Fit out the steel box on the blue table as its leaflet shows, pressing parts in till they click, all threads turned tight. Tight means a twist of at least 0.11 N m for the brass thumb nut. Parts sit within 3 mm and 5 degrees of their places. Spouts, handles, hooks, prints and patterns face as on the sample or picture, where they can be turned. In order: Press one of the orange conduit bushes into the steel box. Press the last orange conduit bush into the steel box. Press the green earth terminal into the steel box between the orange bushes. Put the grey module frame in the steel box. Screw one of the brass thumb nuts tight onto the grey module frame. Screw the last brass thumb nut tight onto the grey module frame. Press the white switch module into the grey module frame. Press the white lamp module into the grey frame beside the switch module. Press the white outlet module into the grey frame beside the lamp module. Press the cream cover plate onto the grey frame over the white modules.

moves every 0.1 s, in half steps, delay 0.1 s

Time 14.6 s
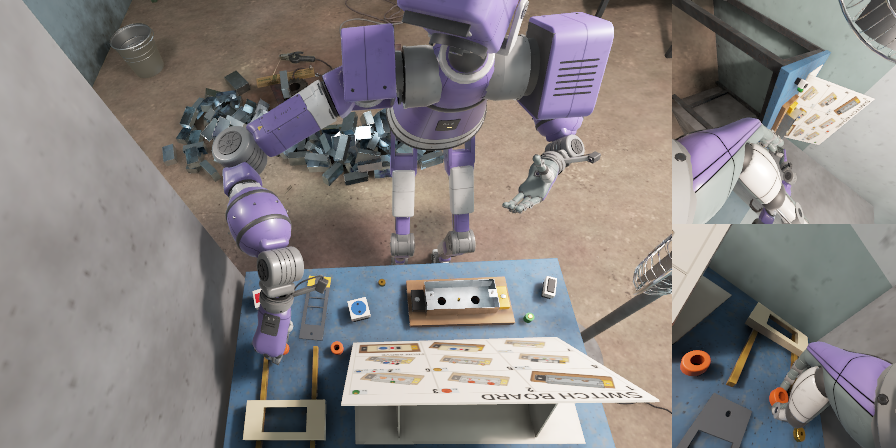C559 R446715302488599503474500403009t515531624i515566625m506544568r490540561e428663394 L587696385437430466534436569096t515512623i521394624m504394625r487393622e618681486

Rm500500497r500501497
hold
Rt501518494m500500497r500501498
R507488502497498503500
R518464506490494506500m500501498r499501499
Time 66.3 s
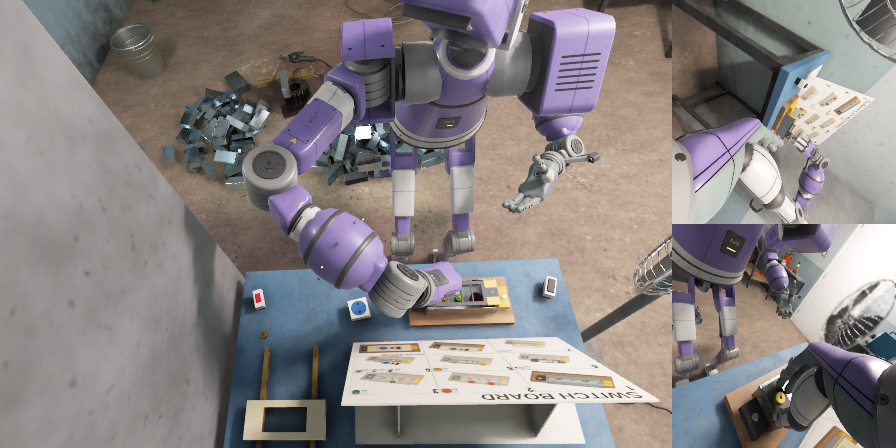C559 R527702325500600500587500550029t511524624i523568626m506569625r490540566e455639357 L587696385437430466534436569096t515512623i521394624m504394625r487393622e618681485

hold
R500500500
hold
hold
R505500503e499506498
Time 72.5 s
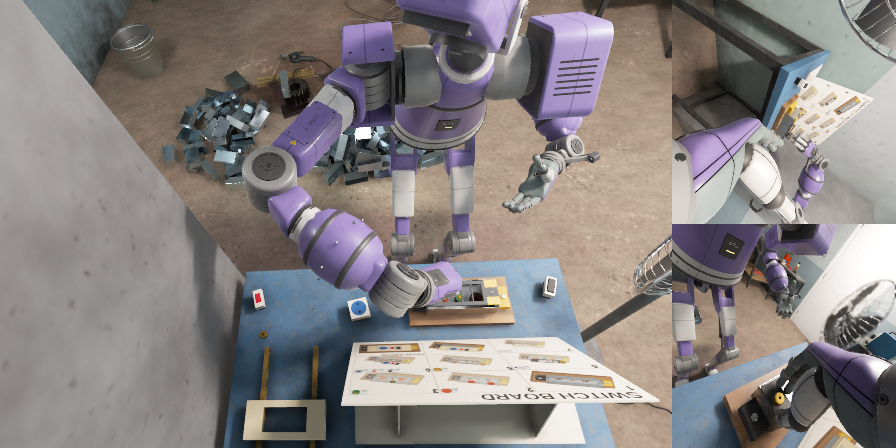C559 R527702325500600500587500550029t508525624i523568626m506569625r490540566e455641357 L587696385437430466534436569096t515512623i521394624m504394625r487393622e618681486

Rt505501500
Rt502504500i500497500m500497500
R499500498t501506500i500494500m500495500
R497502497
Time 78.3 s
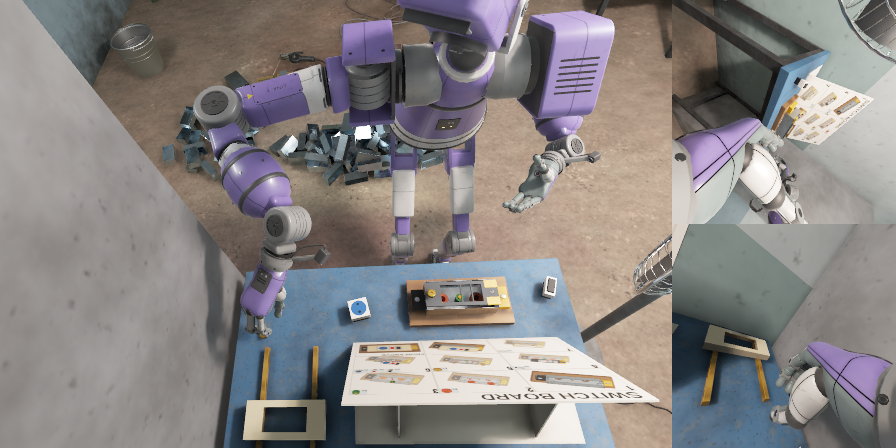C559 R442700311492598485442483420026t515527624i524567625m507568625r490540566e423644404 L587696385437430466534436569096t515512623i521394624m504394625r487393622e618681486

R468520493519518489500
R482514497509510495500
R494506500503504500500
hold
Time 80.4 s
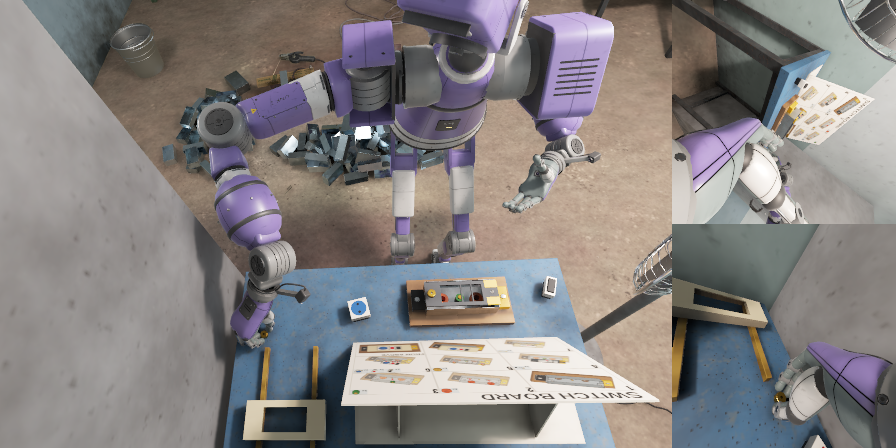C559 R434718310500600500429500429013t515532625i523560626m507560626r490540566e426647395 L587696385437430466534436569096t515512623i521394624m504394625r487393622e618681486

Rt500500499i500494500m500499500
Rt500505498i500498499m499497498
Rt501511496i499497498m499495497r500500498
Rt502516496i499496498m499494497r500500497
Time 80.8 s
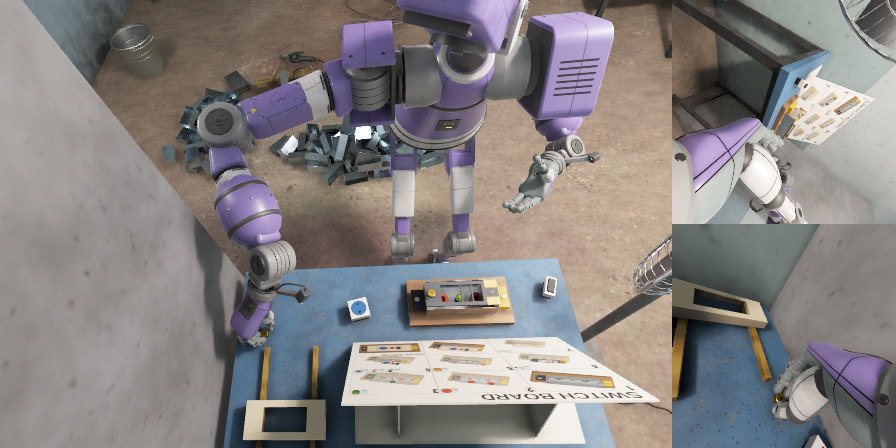C559 R434718310500600500429500429011t515532624i524557626m506558626r490540566e426647395 L587696385437430466534436569096t515512623i521394624m504394625r487393622e618681486

Rt501512497i499496498m500495498
Rr500500497
Rt501510497i499495498r500500497
hold
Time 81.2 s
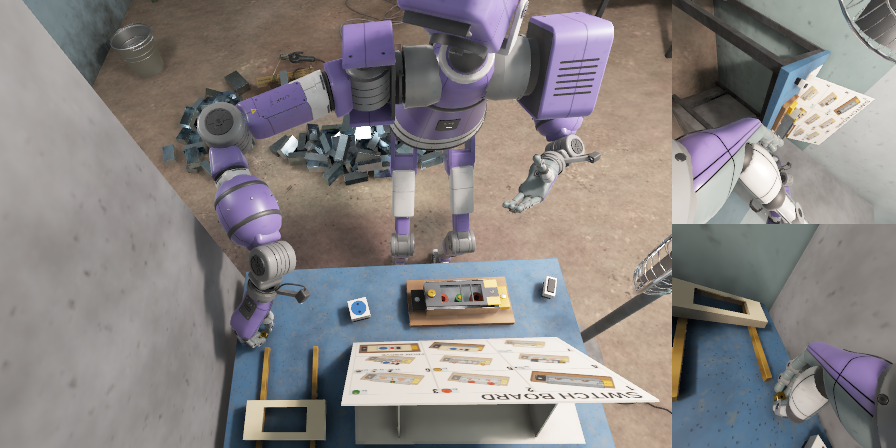C559 R434718310500600500429500429009t515534624i524558625m506558626r490540562e426647395 L587696385437430466534436569096t515512623i521394624m504394625r487393622e618681486

R503496500498498501500r500500497
R513474502494492502500
R525450505490482506500r500501497
R545444509482470513500
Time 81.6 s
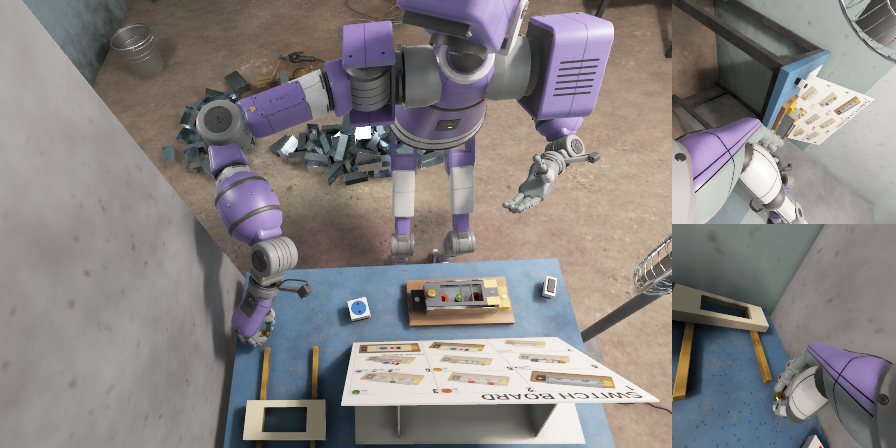C559 R436714310498600497432497426009t515534624i524558625m506558626r490540559e425647397 L587696385437430466534436569096t515512623i521394624m504394625r487393622e618681486

R563452512476460515500
R571462512473454518500r500501499
R573470511474454519500t500512496i499494498m500494497
R573476511477454520500t501513496i499493498m500493497r500501499
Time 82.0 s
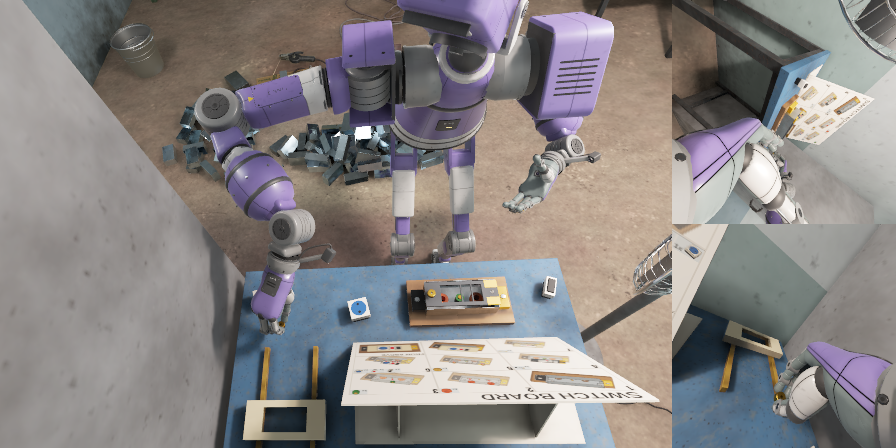C559 R449704312490597478459475412009t515534624i524558625m506558626r490542557e423646405 L587696385437430466534436569096t515512623i521394624m504394625r487393622e618681486

R574482513477454520500t501514496r499501499
R576484514479452521500
R577486513479452521500
R576488511481452521500t501514495
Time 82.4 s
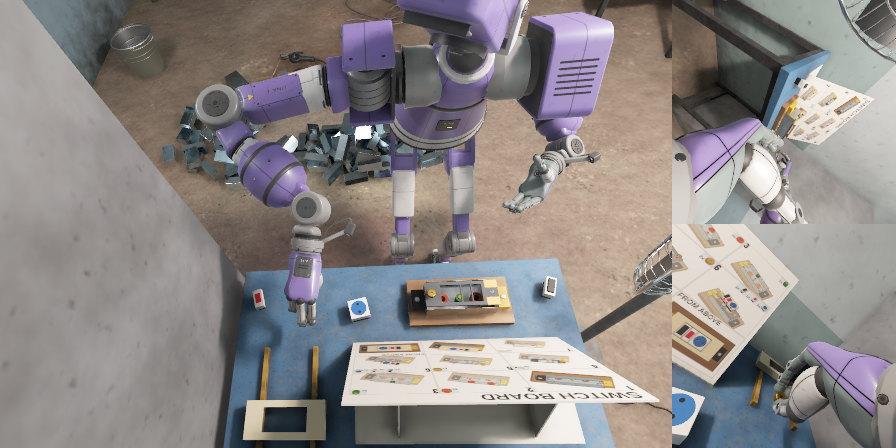C559 R465699314486589458496457410009t515535624i524558625m507558626r489543556e422647409 L587696385437430466534436569096t515512623i521394624m504394625r487393622e618681486

R579490512484450521500
R581490512486450520500
R581490512489450520500
R584492512491448521500e503496476
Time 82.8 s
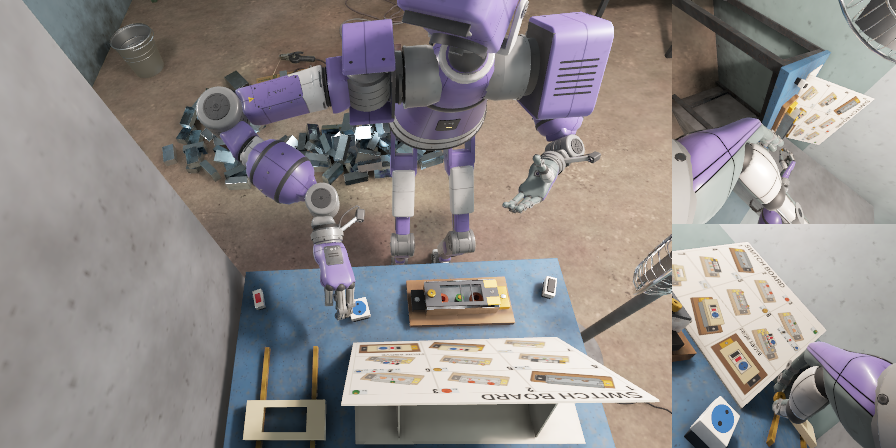C559 R482697316491582443535449421008t515535624i524558625m507558626r489543556e422648409 L587696385437430466534436569096t515512623i521394624m504394625r487393622e618681486

R583492511496450520500e505490469
R587492509500448521500
R587494509504446520500
R584494509508448519500
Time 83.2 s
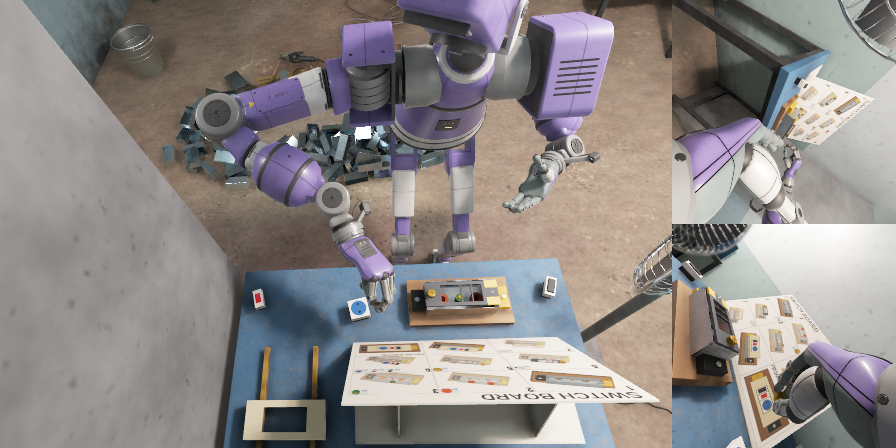C559 R501695318500579439569456443008t515535624i524558625m507558626r489543556e424647403 L587696385437430466534436569096t515512623i521394624m504394625r487393622e618681486

R583494508511448519500e527450424
R582496506514450520500
R575496504516454518500e552414416
R552498505513466512500e544432441
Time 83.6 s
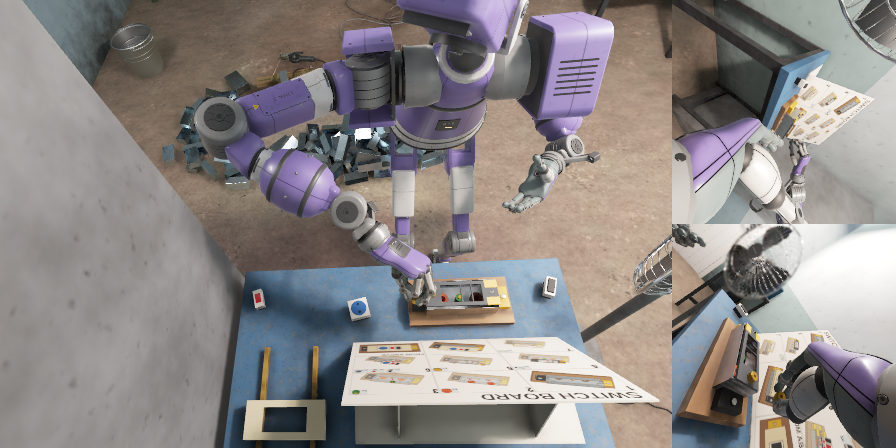C559 R519694320510585448591471471008t515535624i524558625m507558626r489543556e429637387 L587696385437430466534436569096t515512623i521394624m504394625r487393622e618681486

R531498502509480508500e534450463
R518500503507488505500e530462474
R517502501507488505500e530460477
R520500501505488506500e534454476
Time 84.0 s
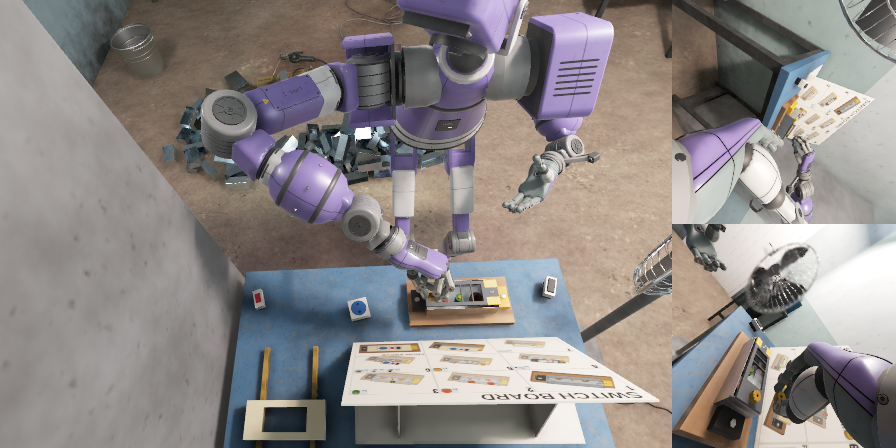C559 R526694321512589456596479484008t515535624i524558625m507558626r489543556e438625377 L587696385437430466534436569096t515512623i521394624m504394625r487393622e618682486

R520500501505490506500e536454477
R518500503507488505500e540454479
R517500501505488503500e537464482
R524500498505488506500e511516480
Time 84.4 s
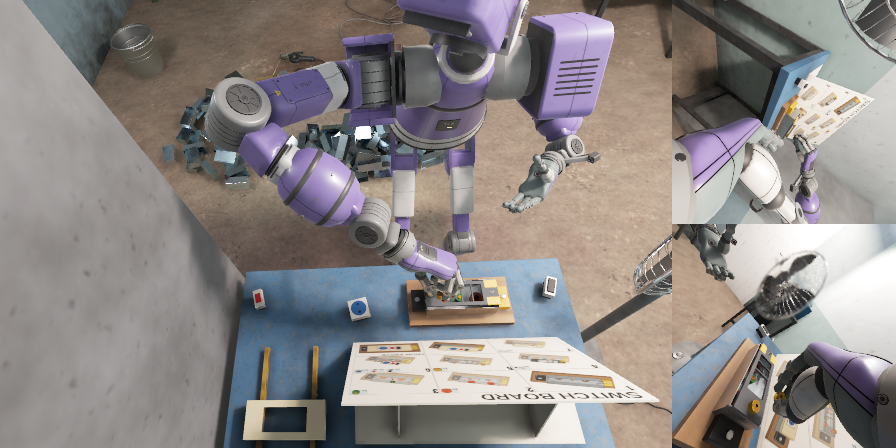C559 R530695322513591461598483492008t515535624i524558625m507558626r489543556e446615372 L587696385437430466534436569096t515512623i521394624m504394625r487393622e618681486

R528500499508482509500e487560479
R530500504512478508500
R534500503512476508500
R544502502515472511500
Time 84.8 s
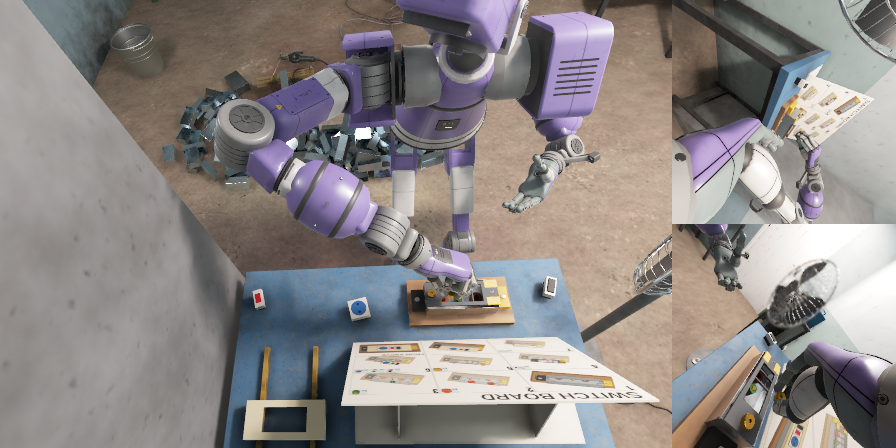C559 R536695322512594469599489504008t515535624i524558625m507558626r489543556e447622367 L587696385437430466534436569096t515512623i521394624m504394625r487393622e618681486

R558504503521464516500i498492497m499492496
R569506504526456518500
R574508503526454518500e601524434
R566512504524458516500e604520443
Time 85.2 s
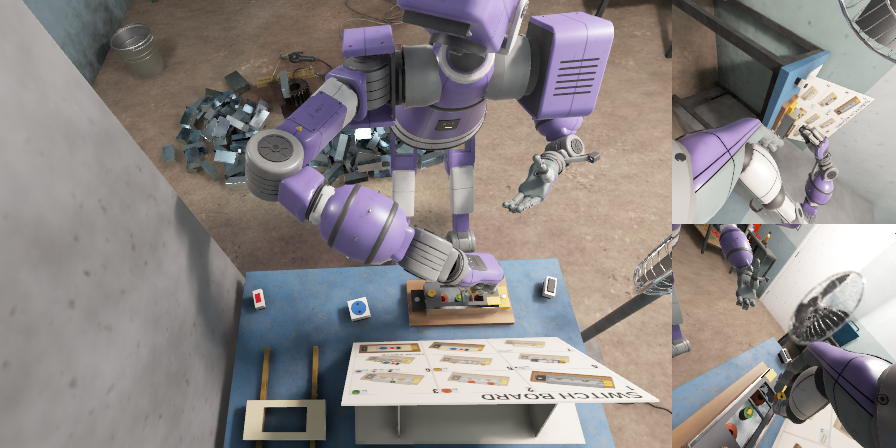C559 R549696323507599487595498531008t515534624i524558625m506557625r489543556e459629356 L587696385437430466534436569096t515512623i521394624m504394625r487393622e618681486

R548514504519470513500
R530514504512480508500
hold
hold
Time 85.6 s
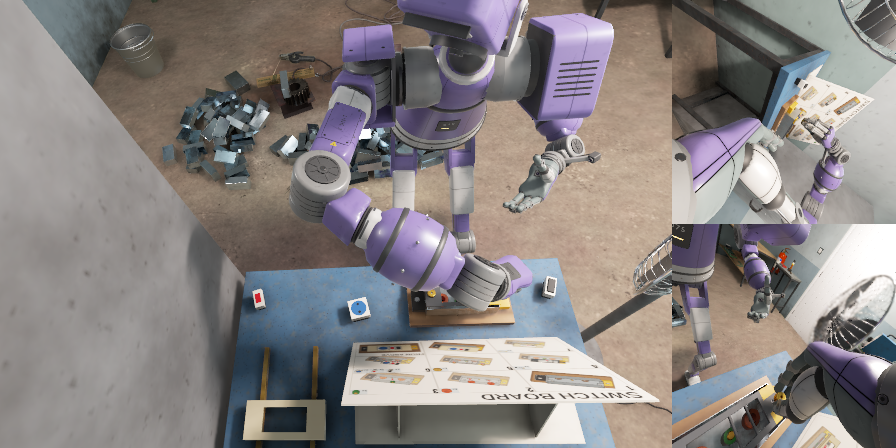C559 R558698324500600500587500550008t515534624i524558625m506557625r489543556e477634347 L587696385437430466534436569096t515512623i521394624m504394625r487393622e618682486

R499500498
hold
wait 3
R500502500
R501506502
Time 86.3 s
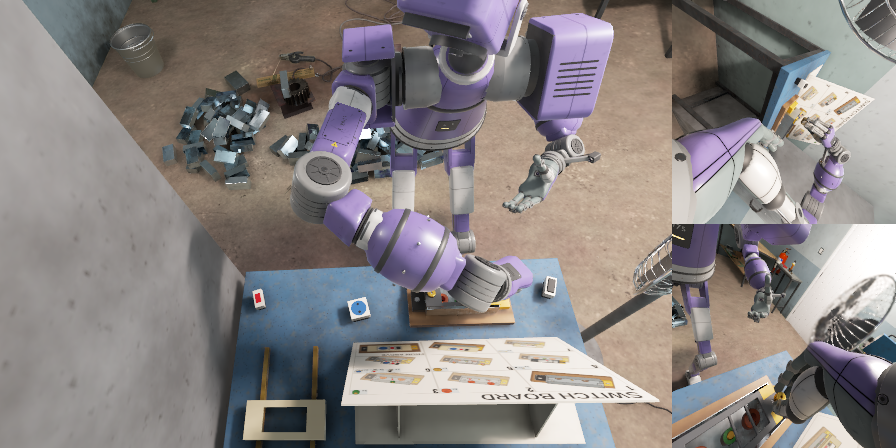C559 R558699324500600500587500550008t515534624i524558625m506557625r489543556e478634346 L587696385437430466534436569096t515512623i521394624m504394625r487393622e618682486

R501510502
R501512502
R500512500
R500510500
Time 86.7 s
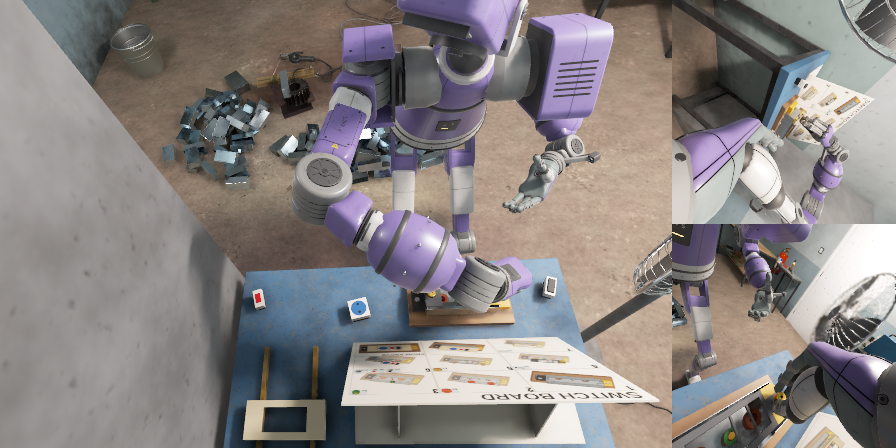C559 R559700324500600500587500550008t515534624i524558625m506557625r489543556e478635346 L587696385437430466534436569096t515512623i521394624m504394625r487393622e618682486

R500510500
R500508500
R500500500
hold
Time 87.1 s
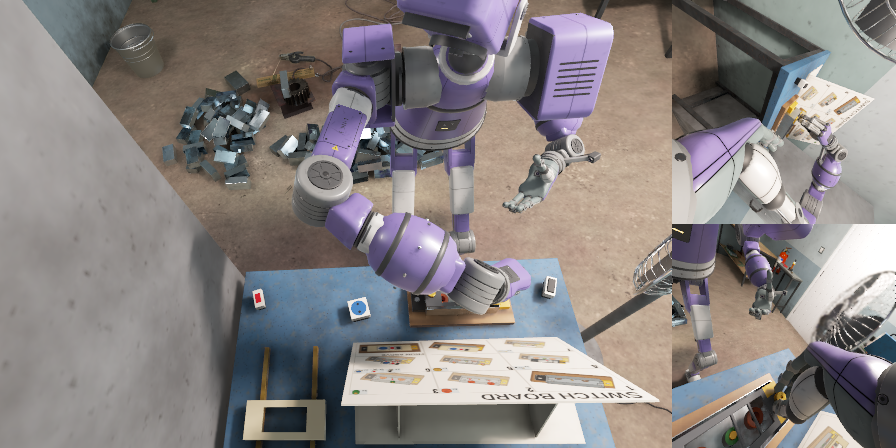C559 R559702325500600500587500550008t515534624i524557625m506557625r489543556e478636346 L587696385437430466534436569096t515512623i521394624m504394625r487393622e618682486

hold
Rm500494498
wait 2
R508502503t501513496i499493498
R513502510t500506499i499497499m500497499
R514502520t500501500i500501500m500501500
R512502526t500502499i500503500m500503500
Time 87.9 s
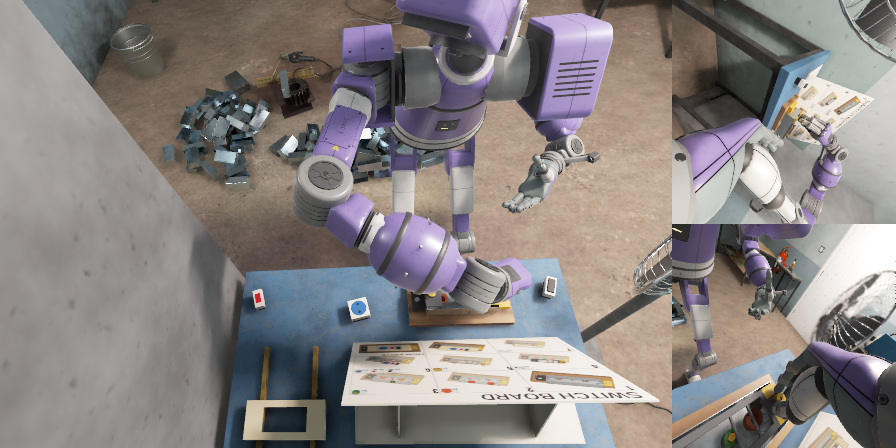C559 R559702325500600500587500549009t515531625i523555625m507555625r489543556e479636346 L587696385437430466534436569096t515512623i521394624m504394625r487393622e618682486

R516502528t501504499i501505501m500505501
R522504526t502506498i500504500m500504500
R526502518t500506498i500505500m500505500
R525500505t498502498i500508500m500509500r500498504
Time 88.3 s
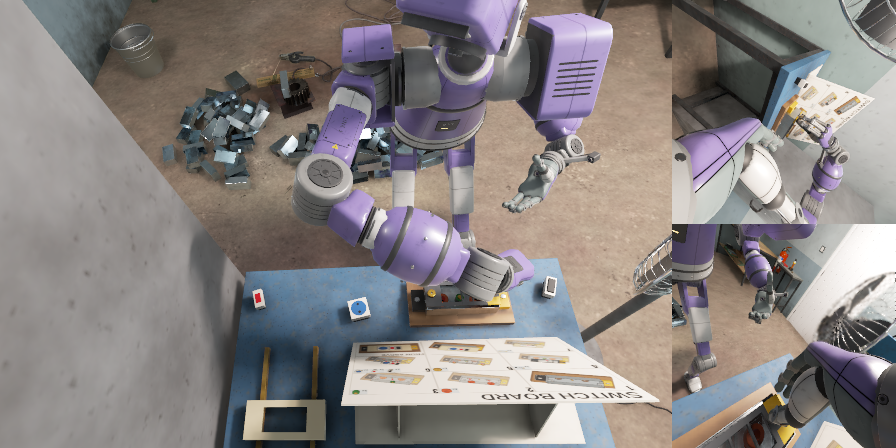C559 R562702330500600500587500549021t517524626i524560625m507560625r489543556e479635346 L587696385437430466534436569096t515512623i521394624m504394625r487393622e618682486

R519500489t498497499r501499505
R512500477t497497499r500500507
R505502472t496495500i500502500r500499506e517502496
R498502473t495493501r500499505
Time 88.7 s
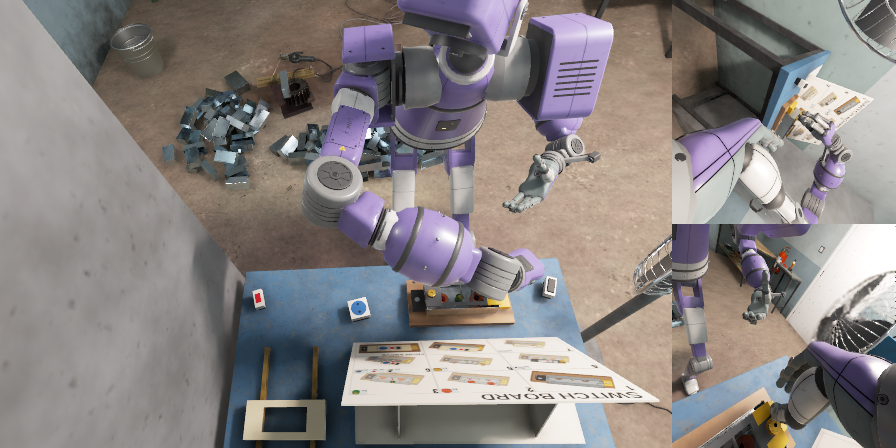C559 R566702329500600500587500549023t518530623i524567625m507568625r490542561e483636345 L587696385437430466534436569096t515512623i521394624m504394625r487393622e618682486

R485502476t495490502
R477502485t497489502
R476502500t500491502r500500501
R482498513t501495501
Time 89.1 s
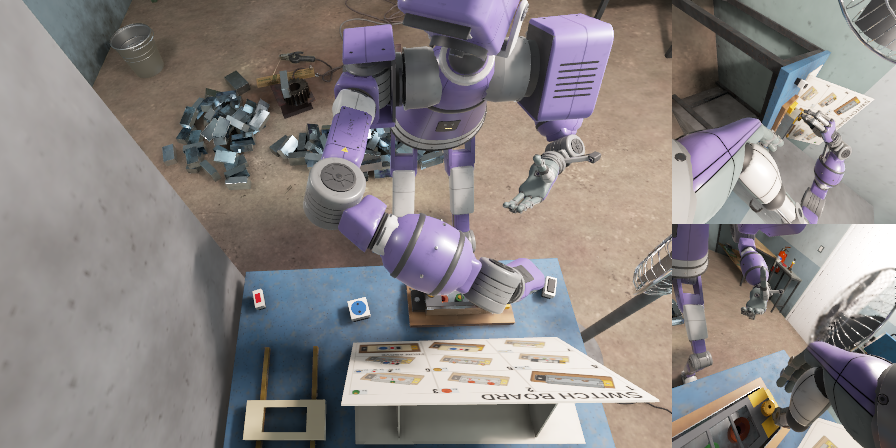C559 R564702324500600500587500550030t512524624i524568625m507569625r490541565e483637345 L587696385437430466534436569096t515512623i521394624m504394625r487393622e618682486

R489498520t502503500
R494500524t502505500
R504500523t503507500
R515500521t504508499
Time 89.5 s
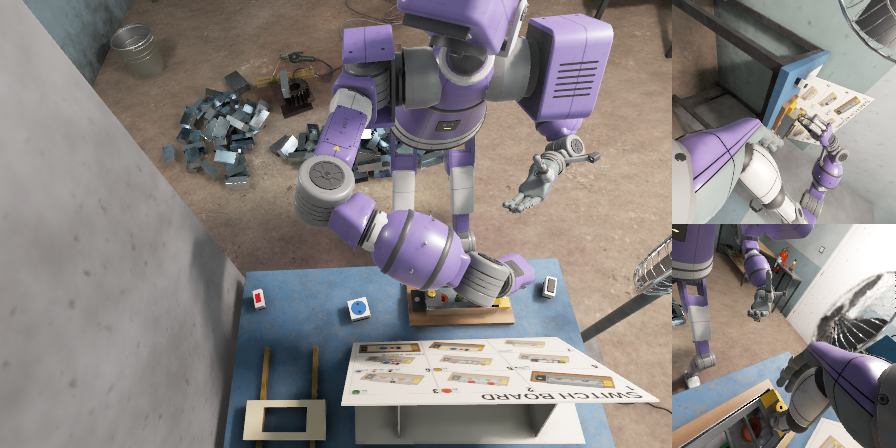C559 R561702328500600500587500550034t512519625i524568625m507569625r490541566e479636346 L587696385437430466534436569096t515512623i521394624m504394625r487393622e618682486

R523500515t503510499
R525500505t501512498
R519500489e522500495
R512500477t497506499e522500495
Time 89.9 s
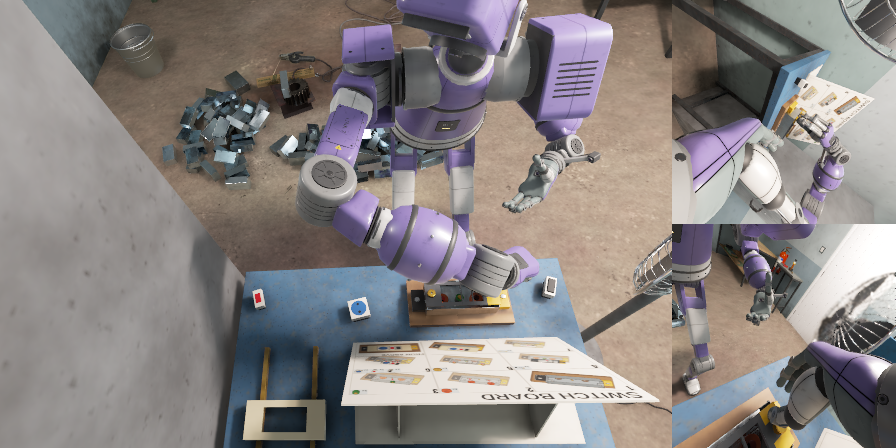C559 R564702331500600500587500550028t519525625i524568625m507569625r490541566e481636345 L587696385437430466534436569096t515512623i521394624m504394625r487393622e618682486

R505502475t497499500
R496502477t497496501
R487500479t497493501
R480502486t498491502
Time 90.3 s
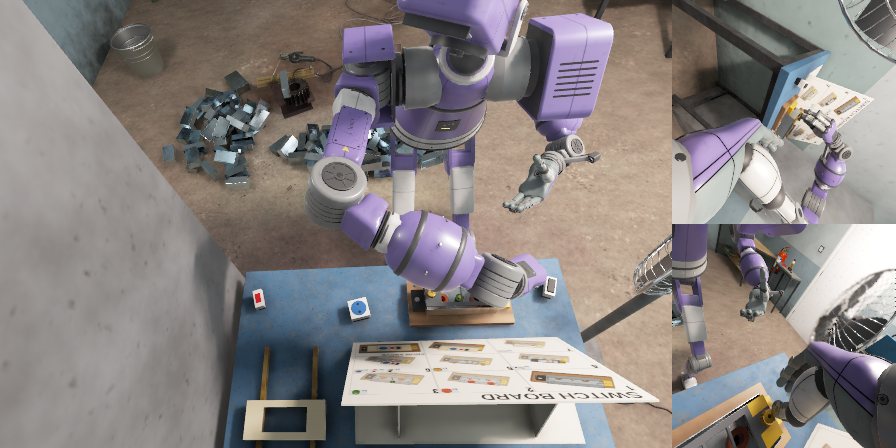C559 R566702326500600500587500550020t516533623i524568625m507569625r490541566e484636345 L587696385437430466534436569096t515512623i521394624m504394625r487393622e618682486

R479502500t499490502
R479500513t501490502
R485500523t503492501
R491500526t506496501
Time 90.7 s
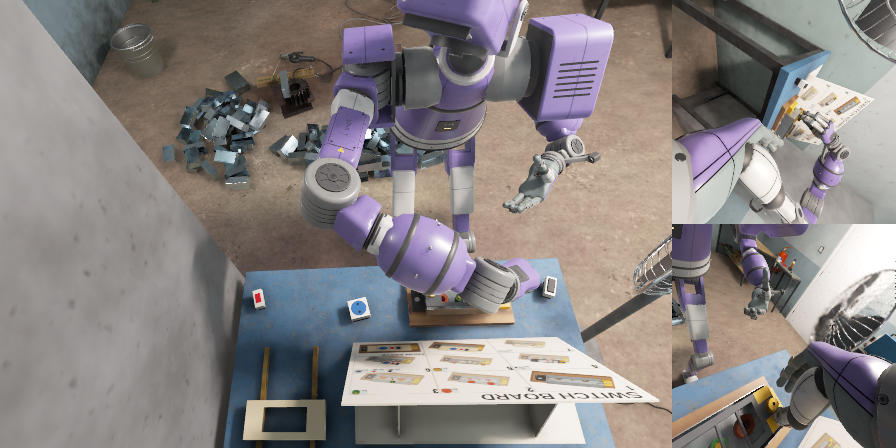C559 R562702325500600500587500550029t510525624i524568625m507569625r490541566e481637345 L587696385437430466534436569096t515512623i521394624m504394625r487393622e618682486

R504500526t507500500
R514500522t506504500
R520500514t503506499e511492498
R521500503t501508499e520492496
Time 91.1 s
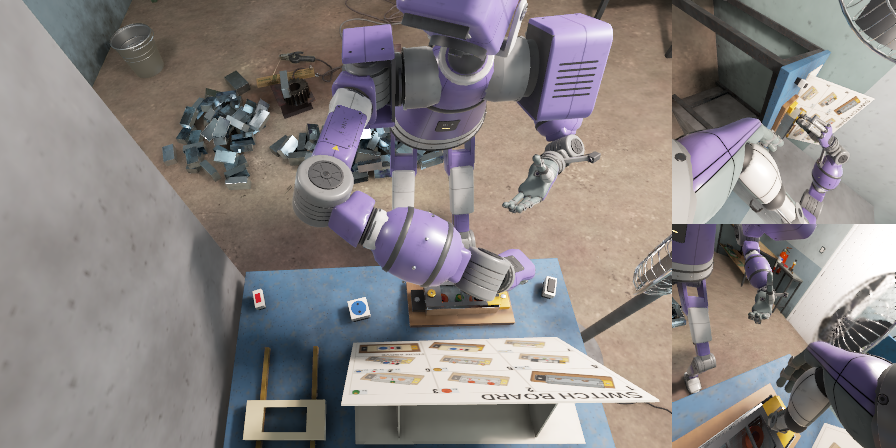C559 R562702330500600500587500550036t517517625i524568625m507569625r490541566e479636346 L587696385437430466534436569096t515512623i521394624m504394625r487393622e618682486

R519500489t499508499
R513500478t497507499
R505500472t493505499
R498500470t492501500
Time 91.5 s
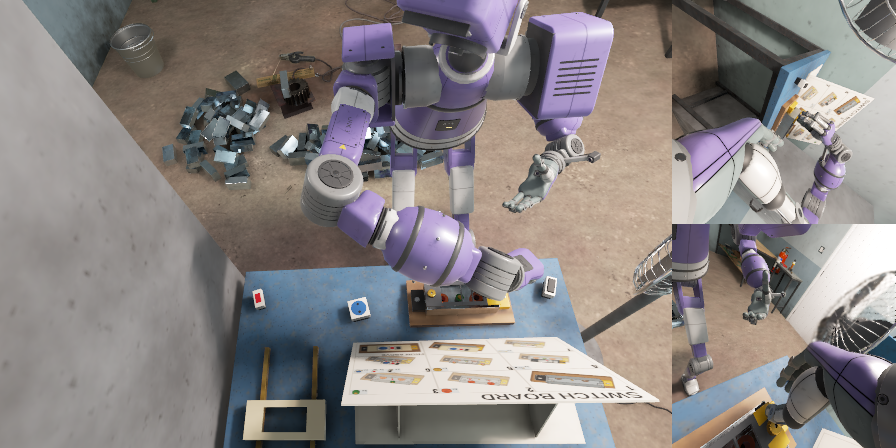C559 R566702329500600500587500549026t522528624i524568625m507569625r490541566e483636345 L587696385437430466534436569096t515512623i521394624m504394625r487393622e618682486

R486502475t492496500
R474502482t494493501
R466502495t497492501
R466502503t500492502
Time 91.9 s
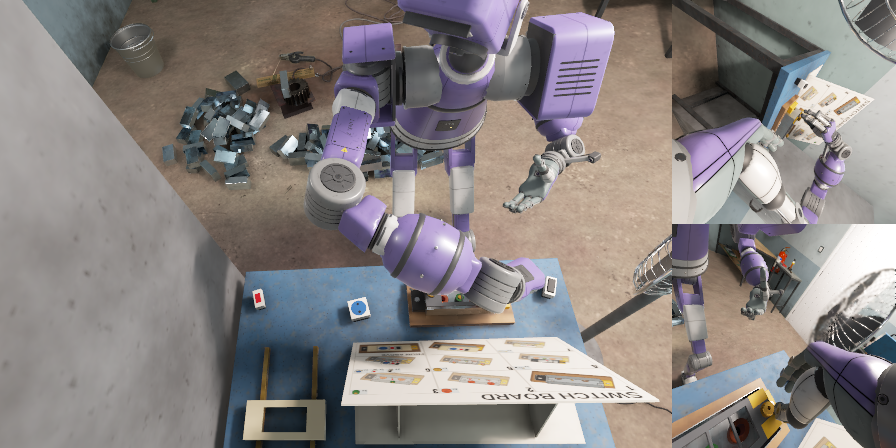C559 R564702324500600500587500550022t512531623i524568625m507569625r490541566e483637345 L587696385437430466534436569096t515512623i521394624m504394625r487393622e618682486

R477500507t502494502
Rt503498501
Rt503501500
hold
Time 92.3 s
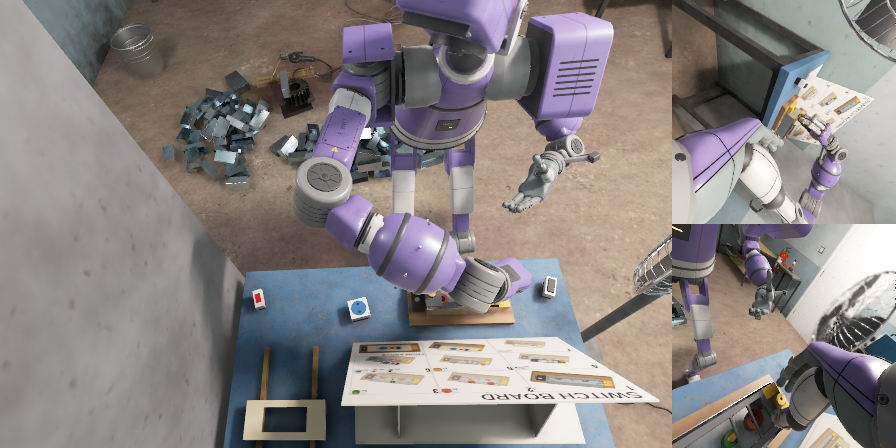C559 R559702325500600500587500550030t513523625i524568625m507569625r490541566e478637346 L587696385437430466534436569096t515512623i521394624m504394625r487393622e618682486

hold
R505500503
R509500508
R507500515e503488500
